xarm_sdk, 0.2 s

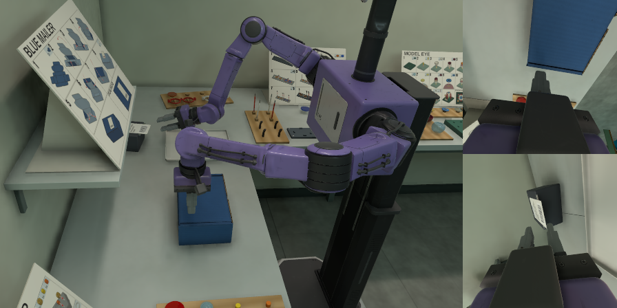R 647 -342 929, 92 -18 -35, -33 10 -94, 30. L 566 196 963, 0 0 -100, -100 2 0, 0. Base. Camera 626 987 1661, -17 -82 -54, -99 15 8
right.set_servo_cartesian([647.2, -341.6, 929.3, -110.3, 1.9, -101.9])
right.set_gripper_position(269)
left.set_servo_cartesian([565.7, 196.4, 962.7, -179.9, 0.1, -90.9])
left.set_gripper_position(0)
base.move(0.0, 0.0, 0.0)

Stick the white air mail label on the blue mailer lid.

right.set_servo_cartesian([656.7, -348.4, 925.2, -110.4, -0.1, -99.9])
left.set_servo_cartesian([566.4, 198.3, 961.8, -179.9, 0.0, -90.9])
base.move(0.0, 0.1, 0.0)
